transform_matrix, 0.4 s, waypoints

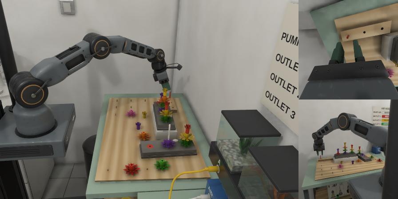R 656 305 93, 36 -3 -93, -10 -100 0, 28. Base. Camera 386 -848 613, 14 88 -45, 99 -14 3
matrix: 0.929 -0.100 0.356 0.656 -0.094 -0.995 -0.035 0.305 0.358 -0.001 -0.934 0.093; gripper: 0.028
base: 0.000 0.000 0.000

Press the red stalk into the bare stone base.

matrix: 0.929 -0.100 0.356 0.665 -0.094 -0.995 -0.035 0.304 0.358 -0.001 -0.934 0.065; gripper: 0.024
